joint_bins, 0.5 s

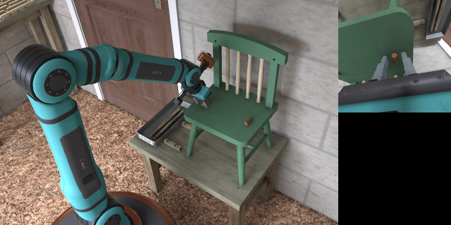R joints 26 -2 128 4 32 -8, 585 -244 294, 36 -14 -92, 36 93 0, 34. Camera -439 -550 1242, 67 30 -68, 32 -94 -11

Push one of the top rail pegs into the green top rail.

128 128 129 129 125 127 0
